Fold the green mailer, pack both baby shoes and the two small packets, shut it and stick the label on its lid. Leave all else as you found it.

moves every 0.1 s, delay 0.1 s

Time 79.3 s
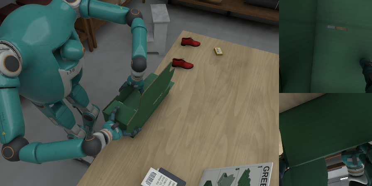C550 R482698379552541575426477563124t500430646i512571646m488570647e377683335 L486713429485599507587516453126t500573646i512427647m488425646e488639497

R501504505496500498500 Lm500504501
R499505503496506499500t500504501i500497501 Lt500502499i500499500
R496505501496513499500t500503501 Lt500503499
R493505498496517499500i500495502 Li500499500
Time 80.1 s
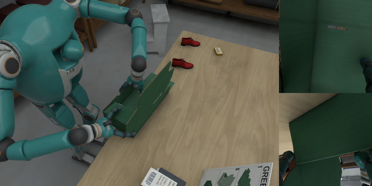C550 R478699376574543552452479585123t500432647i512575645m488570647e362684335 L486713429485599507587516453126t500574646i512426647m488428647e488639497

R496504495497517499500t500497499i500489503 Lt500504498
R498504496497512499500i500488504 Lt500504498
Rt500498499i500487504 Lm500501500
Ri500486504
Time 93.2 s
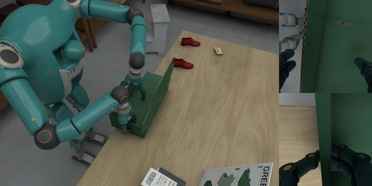C550 R484710374513599495538500592003t500490644i512510646m488510646e414665338 L483703427485599504594515471105t500561646i512439647m488440647e489633498

L476466492487493503500t500495500i500512500m500512500
L478476483479489505500t500494500i500513500m500512500
L483488476473487507500t500493500i500506500m500506500
L486496472470485507500t500492500i500505500m500505500
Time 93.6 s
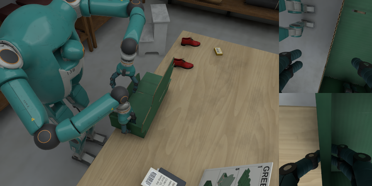C550 R484710374513599495538500592003t500490644i512510646m488510646e414665338 L473690421483596479597513478085t500555646i512453646m488453646e489633509

L488499472469484507500t500492500m500502500
L488499472469484507500t500496500i500507500m500507500
L488499471468484507500t500501500i500501500m500501500
L487500470468485506500t500501500i500501500
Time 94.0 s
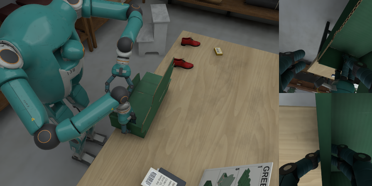C550 R484710374513599495538500592003t500490644i512510646m488510646e414665338 L468688407486575435599514496073t500547646i512458646m488458646e485650520

L486501470468485506500t500497500i500498500
L487502469470485506500
L487505466474487505500t500497500
L489508464481490504500t500499500e445565476
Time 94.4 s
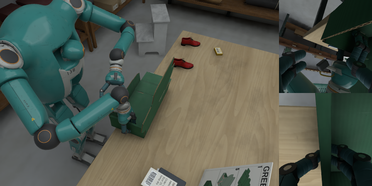C550 R484710374513599495538500592003t500490644i512510646m488510646e414665338 L463688392499538407597522508072t500545646i512457646m488457646e467681519

L491512465491494502500e455544469
L494511473e471524474
L497506487e487510487
hold
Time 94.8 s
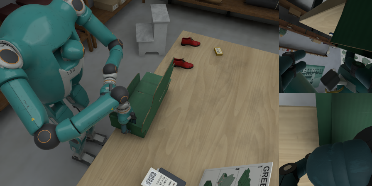C550 R484710374513599495538500592003t500490644i512510646m488510646e414665338 L461691379505526403596526512072t500545646i512456646m488457646e455693508

hold
hold
Rt500522488i500481491m500482491 L501506498500499499500
Rt500519490i500483493m500484493 L503512496500498499500e486510497
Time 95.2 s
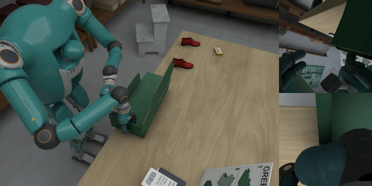C550 R484710374513599495538500592003t500490644i512510646m488510646e414665338 L461692379506526404596525512072t500545646i512456646m488457646e454694508

R500501500498500500500t500516492i500485494m500486494 L502511497500498500500
R500501500497500501500t500515493i500486494m500487495 L500508499
R500500501496500502500t500514493i500487494m500488495 L500508501t500501500
R500501501496500502500t500513494i500488495 L500509501
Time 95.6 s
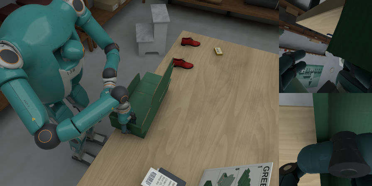C550 R484711374512599492538503592004t500489645i512510647m488510646e415665339 L461695378508525403596524514070t500544645i512456646m488457646e450696507

R500503501495500503500m500489495 L500509501t500502500
R500504501494500503500t500513494i500489496m500490496 L500509501
Rt500512494 Lt500503500
R500503500498500501500i500490496m500491497
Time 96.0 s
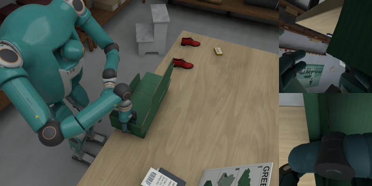C550 R484711375509598485538511592004t500488645i512510646m488509646e418664341 L461695378508524403596523514070t500544645i512456646m488457646e450696507

Rm500492497
Lt500503500
Ri500491497
Lt500504500
hold
R499504499 L501510501
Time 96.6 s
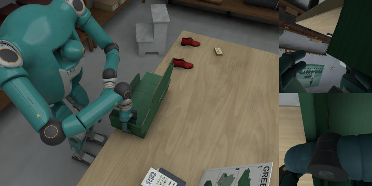C550 R484711375509598484538512592005t500488645i512510646m488509646e418664342 L461695378508524403596523514071t500544645i512456646m488457646e450696507

R499505499 L501512501
Lt500504500
hold
L501512501t500505500
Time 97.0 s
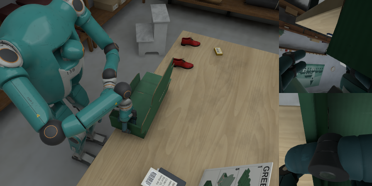C550 R484711375509598484538512592004t500488645i512510646m488509646e418664341 L461695378508524403597522514071t500544645i512456646m488457646e450696507

hold
hold
Rt500506498i500495499m500496499 L500505501
Rt500501500i500499500m500499500 L500498501
Rt500499500i500501500m500502500 L500497501t500505500
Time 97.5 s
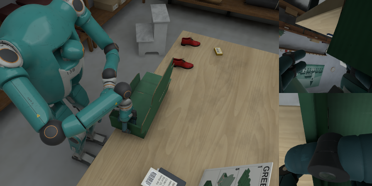C550 R484712375509598484538512592006t500487645i512510647m488509646e418664341 L461695378508525404596523514072t500546645i512456646m488457646e450697507

Rt500497500i500503500m500503500 L500497502
Rt500496500i500504500m500504500 L501497506
Rt500493500i500508500m500509500 L502497511t500501500
Ri500507500 L502497523t500498500
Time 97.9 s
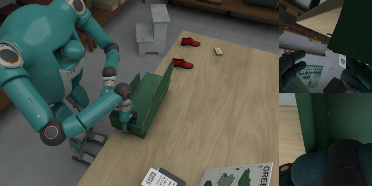C550 R484712374508598484538512592015t500483645i512515647m488514646e418664341 L461693381508526404596525514076t500549645i512456646m488457646e450697509

R500501500 L501496534t500496500
L501495539e500495539
L500495536e502492537
L500497522
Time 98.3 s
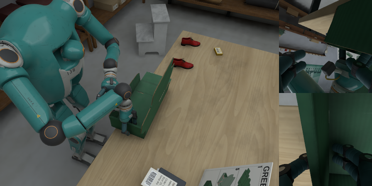C550 R484712374509598483538512592024t500479645i512520647m488520646e418664342 L461691396508526404596525514072t500546645i512456646m488457646e449695524

hold
hold
hold
L500501500
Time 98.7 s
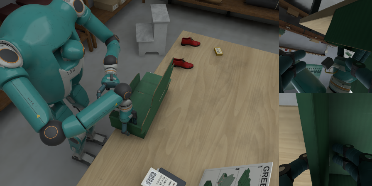C550 R484712374508598484538512592024t500479645i512520647m488520646e418664342 L461691398508526404596525514072t500546645i512456646m488457646e449694526

hold
R500502500
L500502501
hold
R500501501
hold
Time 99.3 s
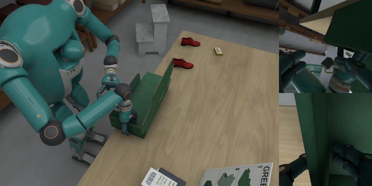C550 R484713374508598484538512592024t500479645i512520647m488520646e418664342 L461691398508526404596525514072t500546645i512456646m488457646e449694527

hold
R501501501t500491500i500509500m500508500 L517501513504501498500
R501500503t500483500i500517500m500517500 L534501526509502497500e536464525
R502500504501500501500t500476500i500524500m500524500 L541499532511502497500e542451530
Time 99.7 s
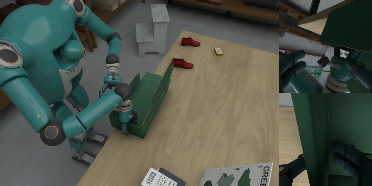C550 R484713375508598484538512592039t500471646i512527647m488527647e418664342 L468691404507532405596522515072t500545645i512456646m488457646e456687532

R502501505502500501500t500474500i500527500m500527500 L539498532511503497500
R502501505504500502500t500476500i500534499m500528500 L539497532511503497500
R501502506506501503500t500473500i500539497m500528500 L539498532511503497500
R501503507507501504500t500475498i500545489m500528497 L540498533511504497500
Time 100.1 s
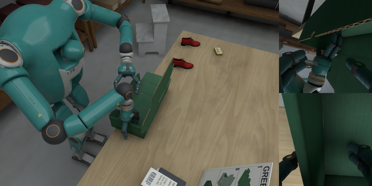C550 R485713377505599489539508592104t500440646i512562647m488560648e419665343 L484691419505547412598516514072t500545645i512456646m488457646e469664544

R501503507507501503500t500480496i500537484m500521495 L540497533511504498500
R501503504t500488496i500509496 L540496532511503498500
R500506501t500493497i500494503 L538497531511504498500
R499507500500500501500t500495498i500489506 L538497531511504498500
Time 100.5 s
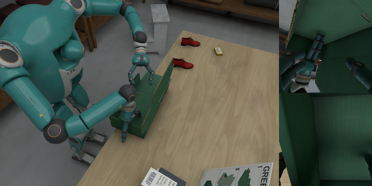C550 R485714379502600495539503592126t500420642i512589639m488581643e420666344 L501689435502561421599511511072t500545645i512456646m488457646e473649550

R499506500t500498499i500493504 L538498532511504498500
R500506500500500500500i500496502 L539498532511504497500
R500508499i500496502 L536498530510504498500
Rm500499500 L522498518506503499500
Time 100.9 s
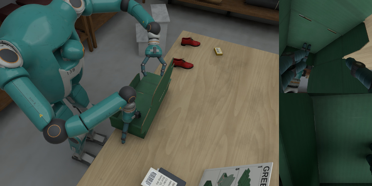C550 R485716379503600497539502592126t500418641i512584641m488582642e419666344 L516688449499572431600507506072t500545645i512456646m488457646e474643550

Ri500495502 L508500506
Ri500494502
R499505500i500494503
Ri500493503m500499501
hold
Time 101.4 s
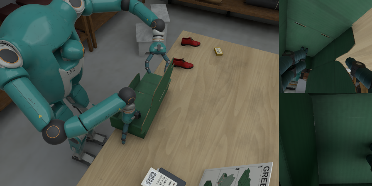C550 R485716379503600498539500592126t500418641i512583641m488581642e419667344 L518688451498574432600507505072t500545645i512456646m488457646e474642550

Ri500493503 L501500499
Ri500492504m500499501
L501500499
Ri500492504m500499501
hold
Ri500491504
R499507499 L507509502499499503500t500504500i500496500m500495500
R499509499 L520525505495499509500
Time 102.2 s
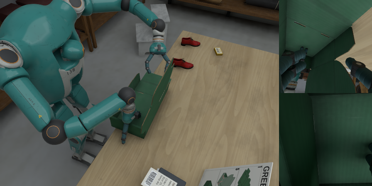C550 R485716380504600498539500592126t500418641i512582642m488581643e418667344 L519689451498573432599508506073t500546645i512456646m488456646e475643549

R499511499 L527533500494499510500t500503500
Ri500491505 L528528488495499507500
Ri500490505 L519519476
L505514470500500501500
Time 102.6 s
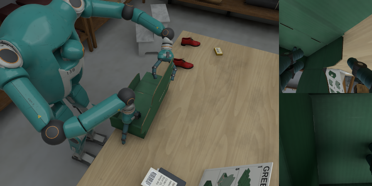C550 R485716379504600500539499592126t500418641i512583642m488581643e418667344 L529701447490567426598520505079t500549645i512453646m488452646e478654537

L491510473501500499500
Ri500489505 L481508481501501498500
Rt500501500 L473505492502503495500
Ri500488505 L467502504503505492500
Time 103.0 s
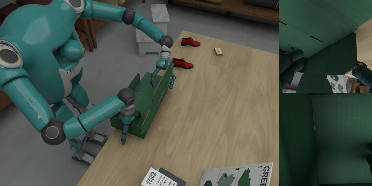C550 R485716379504600500539499592126t500418641i512583642m488581643e418667344 L522705439491569428599516503080t500549645i512453646m488452646e478655535

L463500504504506490500
L462501495504507489500
Ri500488505 L467503482503505489500
Rt500500501 L475504471502501489500
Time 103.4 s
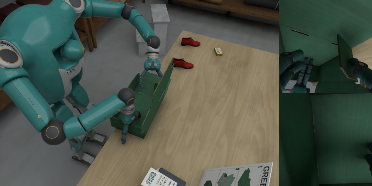C550 R485716380504600500539499592126t500418641i512582642m488581643e418667344 L507706436497574433600500495082t500551645i512453646m488452646e477652541

L485503466500500490500t500497500
Ri500487505 L496503467499500492500
L506504472500499493500
Rt500501500m500501500 L513505476501499494500
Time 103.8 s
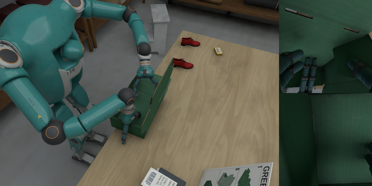C550 R485716380504600500539499592126t500418642i512582642m488580643e418667344 L505707423507575434599487496079t500548645i512453646m488452646e480654532

L513504483
L507502492500500499500
Lt500503501
hold
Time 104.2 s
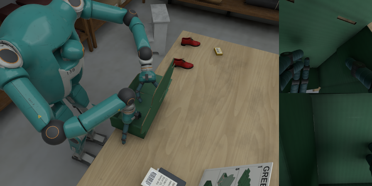C550 R485716380504600499539499592126t500418642i512582642m488581643e418667344 L508708419510575434599484497075t500545645i512453646m488452646e481655527

Ri500486506 L498493505t500505501
L491479515500501503500t500506500
L486470525500501504500t500505500e499478528
L483467530500502502500
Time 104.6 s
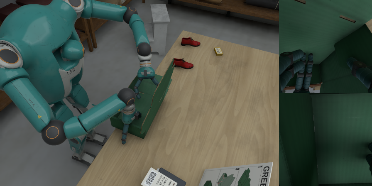C550 R485716379504600500539499592126t500418642i512582642m488581643e418667344 L504700424508575434599486496080t500550646i512453646m488452646e480650534

L480474535501505502500
Ri500485506 L476488540502508503500t500499499
L474498543503511503500
L474501543503511503500
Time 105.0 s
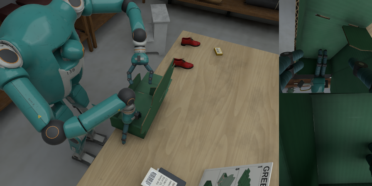C550 R485716380504600500539499592126t500418642i512582642m488581643e418667344 L493693440499577436598490486080t500550645i512454646m488452646e475642550

L474503543503511503500t500499500
L474502543502512503500
Ri500484506 L474507541502511502500
L476515536503510502500
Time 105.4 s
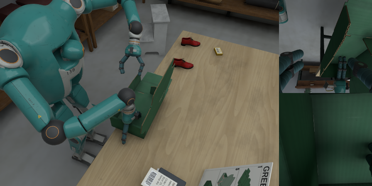C550 R485716380504600500539499592126t500418642i512582642m488581643e418667344 L479695459486578440595494470080t500549645i512453646m488452646e465635563

Rm500500499 L484524524503507502500
L495533507e500512499
Rt500500499 L510528492503499500500
L525511481506496498500
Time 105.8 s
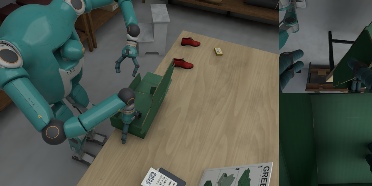C550 R485716380504600500539499592126t500418641i512581642m488581642e418667344 L476706463481580443593497464080t500549645i512453646m488452646e464639564

Ri500484507 L529499471508493497500
Rt500500501m500501500 L522496462511490497500
Rt500500501 L509497458511491497500
L496498457508493498500
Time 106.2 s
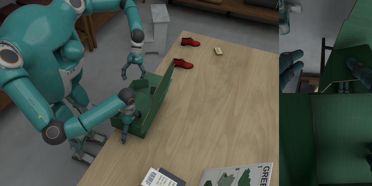C550 R485716380504600500539499592126t500418641i512581642m488581642e418667344 L486706449490588454597498475078t500547645i512453646m488452646e476643548

L485500463504496499500t500503500
Rm500500501 L477501473
L473501484501500500500
L472502492
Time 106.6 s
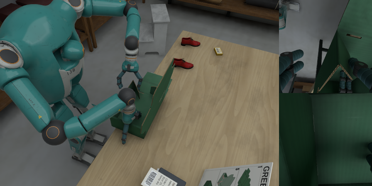C550 R485716380504600500539499592126t500418641i512581643m488581643e418667344 L478706437493590457598498479082t500551645i512453646m488452646e481647536

L478502497
L489502500t500498500
Ri500483506
Lt500495500
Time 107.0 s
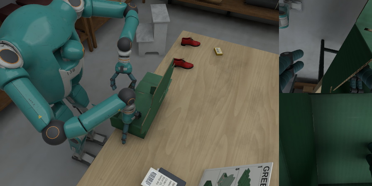C550 R485716380504600500539499592126t500418641i512581643m488581643e418667344 L472706436494590457598497479084t500553645i512453646m488452646e481649535

L506493501t500494501
L518478502t500493501e503480505
L525469509499502498500
L521470519497504494500t500496500
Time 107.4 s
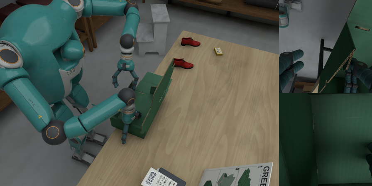C550 R485716380504600500539499592126t500418641i512581642m488581643e418667344 L478698438494590457597496478079t500548646i512453646m488452646e481642537

L516481525496507490500t500499500
L514495526496509486500t500502499
Rm500499499 L514504526495510485500
L514507526495511485500t500502500
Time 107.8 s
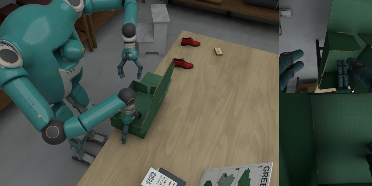C550 R485716380504600500539498592126t500418641i512581642m488581643e418667344 L484694449505588452591476467079t500548645i512453646m488452646e475636551

L514508525495511485500
L514509525494510484500
Ri500484507m500500501 L513508525494510484500
Rt500503501i500494503m500502499 L514508526495511485500e479484525
